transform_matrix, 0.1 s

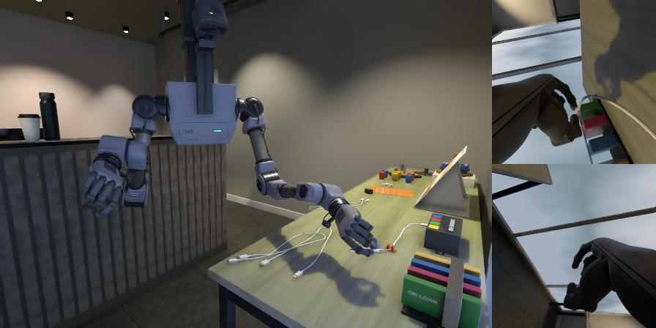R 509 -346 1030, 46 -50 -73, 84 51 18, 16, tips 16 25 108, 23 68 109, 5 44 74, -11 40 66, -27 38 59. L 687 328 908, 76 47 -45, -56 82 -8, 2, tips 15 -33 108, 22 -55 110, 5 -45 62, -12 -43 55, -28 -41 50. Base. Camera 1140 -195 1239, -93 33 -16, 34 94 0
right matrix: -0.285 0.840 0.461 0.509 0.698 0.511 -0.501 -0.346 -0.657 0.180 -0.732 1.030; gripper: 0.016; thumb: 0.016 0.025 0.108; index: 0.023 0.068 0.109; middle: 0.005 0.044 0.074; ring: -0.011 0.040 0.066; little: -0.027 0.038 0.059
left matrix: -0.336 -0.563 0.755 0.687 -0.315 0.822 0.473 0.328 -0.888 -0.079 -0.454 0.908; gripper: 0.002; thumb: 0.015 -0.033 0.108; index: 0.022 -0.055 0.110; middle: 0.005 -0.045 0.062; ring: -0.012 -0.043 0.055; little: -0.028 -0.041 0.050
base: 0.000 0.000 0.000

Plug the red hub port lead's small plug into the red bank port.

right matrix: -0.285 0.840 0.461 0.509 0.698 0.511 -0.501 -0.346 -0.657 0.180 -0.733 1.030; gripper: 0.015; thumb: 0.015 0.025 0.108; index: 0.023 0.068 0.110; middle: 0.005 0.043 0.075; little: -0.027 0.038 0.060
left matrix: -0.335 -0.564 0.755 0.687 -0.315 0.822 0.474 0.328 -0.888 -0.079 -0.453 0.907; gripper: 0.000; thumb: 0.018 -0.042 0.104; index: 0.021 -0.048 0.106; little: -0.027 -0.040 0.051
